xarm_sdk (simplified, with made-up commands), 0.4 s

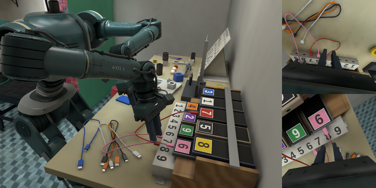R 500 -194 90, 25 -8 -96, -27 -96 1, 24. L 392 -71 106, 31 -3 -95, 8 100 0, 16. Base. Camera 620 -718 503, -28 85 -45, 95 31 1
right.set_servo_cartesian([500.2, -194.3, 90.0, 179.7, -15.3, -15.9])
right.set_gripper_position(188)
left.set_servo_cartesian([391.9, -70.9, 106.3, -179.8, 17.9, 175.3])
left.set_gripper_position(123)
base.move(0.0, 0.0, 0.0)

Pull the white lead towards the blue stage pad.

right.set_servo_cartesian([482.8, -186.3, 83.2, 179.6, -6.3, -29.7])
left.set_servo_cartesian([355.5, -78.8, 81.6, -179.8, 12.9, 177.7])
base.move(0.1, 0.0, 0.0)
